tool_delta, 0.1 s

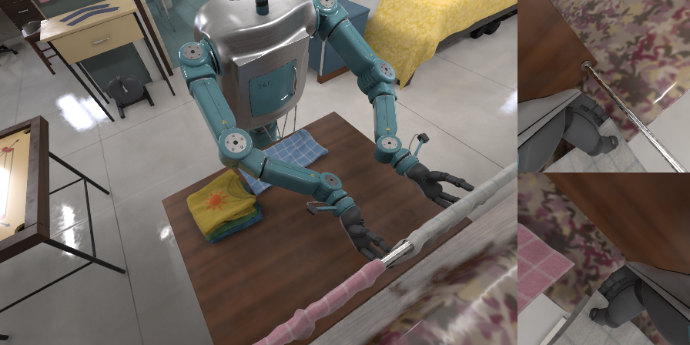R 218 572 161, 42 -56 -71, 29 83 -48, 28, tips 15 26 124, 21 68 125, 4 69 125. L 441 561 292, 42 -57 -71, -29 -82 49, 28, tips 16 -25 124, 21 -68 125, 4 -70 125. Base. Camera 1430, -10 81 58, 99 12 0

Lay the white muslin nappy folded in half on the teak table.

R500498502500500500498t500500500i500499500m500498500 L500503501500500500498t500499500i500501500m500501500
